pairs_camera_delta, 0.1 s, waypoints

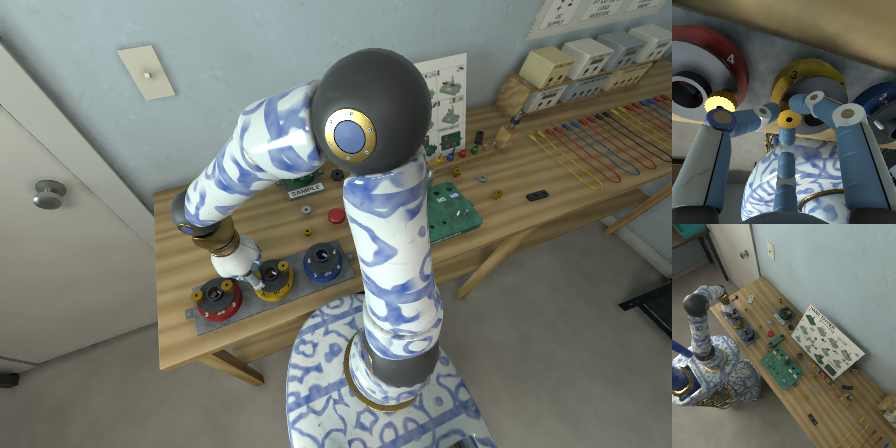R -190 120 647, 10 55 83, 99 -16 -1, 16, tips 0 -12 144, 19 3 145, -13 12 146. Base. Head -22 55. Camera 675, 0 -57 -82

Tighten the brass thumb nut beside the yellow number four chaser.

position x=+1 y=-1 z=+0 rotation rx=+0.0 ry=+1.7 rz=+2.4 grip=+6 thumb thumb_x=+2 thumb_y=+24 thumb_z=-15 index index_x=-40 index_y=-1 index_z=-26 middle middle_x=+28 middle_y=-31 middle_z=-30 | base forward=+0 left=+0 turn_left=+0.0 | head pan=+0.2 tilt=+0.0
